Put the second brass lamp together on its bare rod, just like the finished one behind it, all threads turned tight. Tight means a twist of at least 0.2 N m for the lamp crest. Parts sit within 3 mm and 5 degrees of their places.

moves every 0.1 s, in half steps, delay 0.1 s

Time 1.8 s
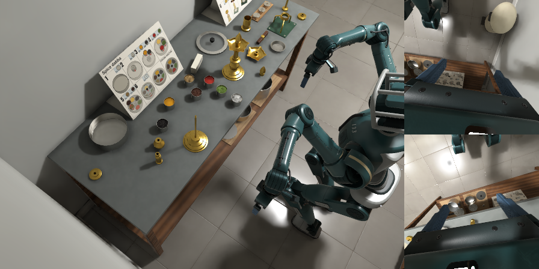C561 R631793490499600500435500424110e698752521 L563794342500600500435500424110e595751409

hold
B501501500
B503504500
B507508501
B511512502
B515517502
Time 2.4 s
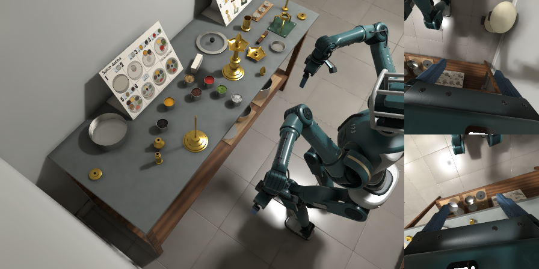C561 R628793490499600500435500424110e694752520 L560794341500600500435500424110e591750408

B518520502
B520524503
B523527503
B526529503
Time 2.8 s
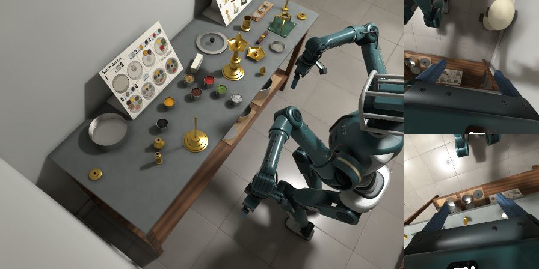C561 R616793487499600500436500423110e680752518 L549794338500600499436500423110e578750405

B528532504
B530534504
B531536504
B533537504
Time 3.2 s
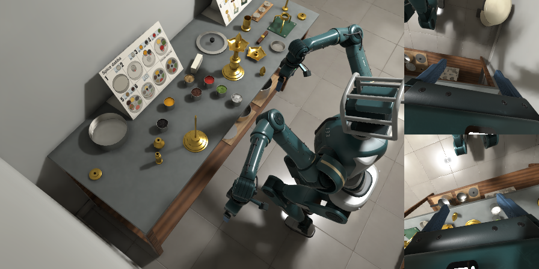C561 R593793483499600500437500422110e660752515 L529794333500600500437500422110e559750401

B533538505
B534539505
B534539504
B534539504
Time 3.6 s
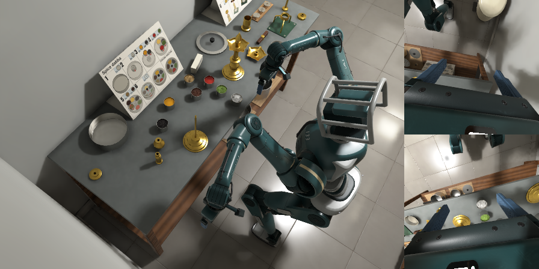C561 R570793478499600500438500422110e636752511 L508794327500600500438500422110e537750396

B533538504
B531536505
B530534504
B528533504
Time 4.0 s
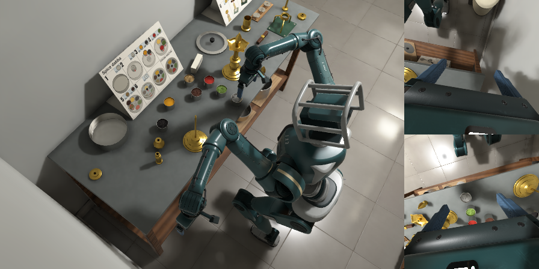C561 R549793473499600500439500421110e614752507 L488794322500600500439500421110e517750391

B526530503
B524527503
B521524503
B518521503
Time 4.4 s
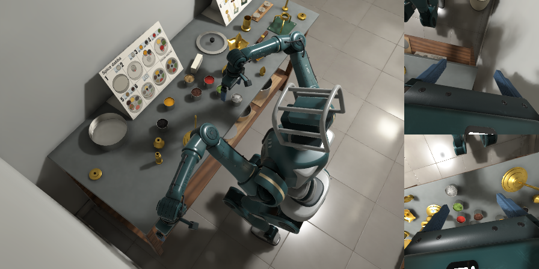C561 R534793470499600500440500420110e598752504 L475794318500600500440500420110e501750386

B515517502
B512513501
B508509501
B504505501
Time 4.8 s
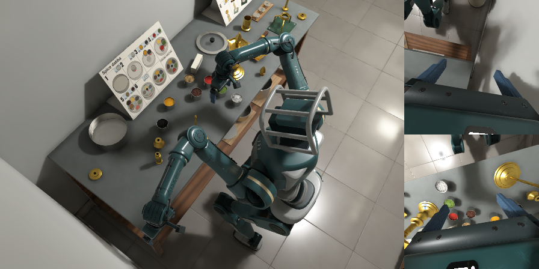C561 R525793467499600500440500420110e589752502 L466794315500600500440500420110e493751384

hold
hold
hold
hold
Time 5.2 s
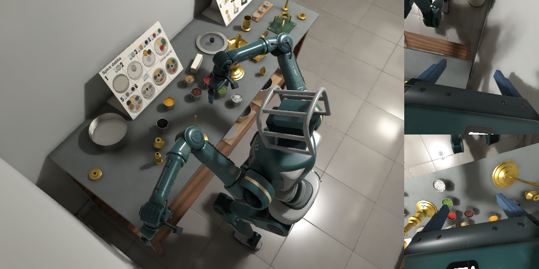C561 R524793467499600500440500420110e589752502 L465794315500600500440500420110e493750384

R483508499496512495460
R465516496492526491460
R447524490490538488460
R434528485485546486460
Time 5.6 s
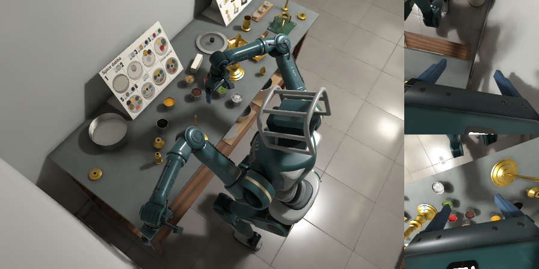C561 R517796466505600495428500431088e582753499 L465794315500600500440500420110e493750384

R428534477483550486468
R426538472481548487500
R423540466478548490500
R421542460477548491500e442536466
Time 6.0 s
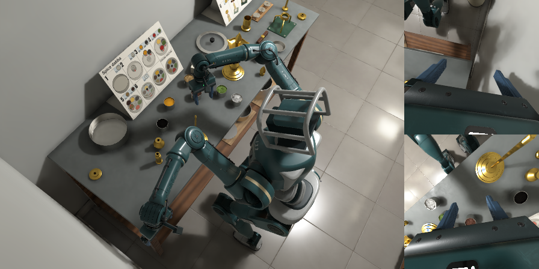C561 R503802461510597480410501457057e567760492 L465794315500600500440500420110e493750384

R418544454476548494500
R419544448476546497500
R419542448473546499500
R420538450472546501500
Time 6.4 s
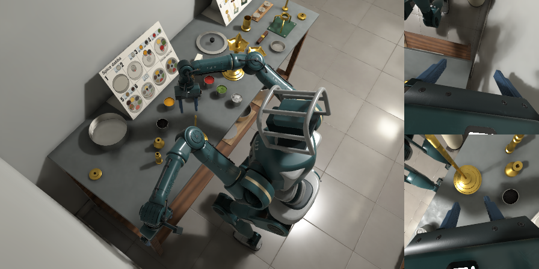C561 R486812451504592460400501491056e556769485 L465794315500600500440500420110e493750384

R424530452469546503500
R427524455468544506500
R431518459471544509500
R436512463472544511500
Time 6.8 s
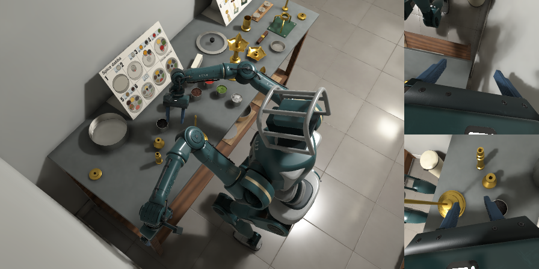C561 R470818441486580442403501524056e551779482 L465794315500600500440500420110e493750384

R450506472475536511500
R463502482481526511500
R480500489490514506500
hold
